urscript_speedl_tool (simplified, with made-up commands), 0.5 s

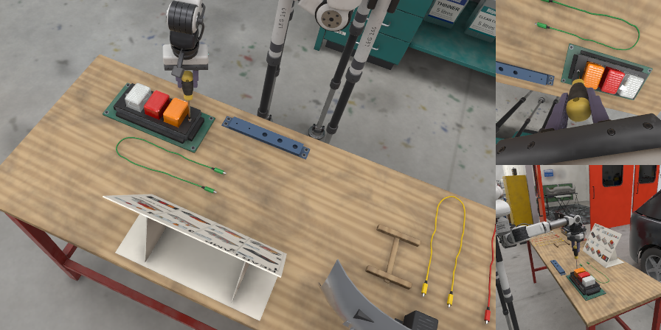R -95 882 783, 0 100 2, -100 0 -10, 31. Base. Camera 1106, 7 86 51, 100 -8 0

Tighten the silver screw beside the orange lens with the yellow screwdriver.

speedl(in_tool([0.000, 0.000, 0.000, 0.01, 0.01, 2.01]), a=5)
rq_move(205)
set_base([0.000, 0.000, 0.000])
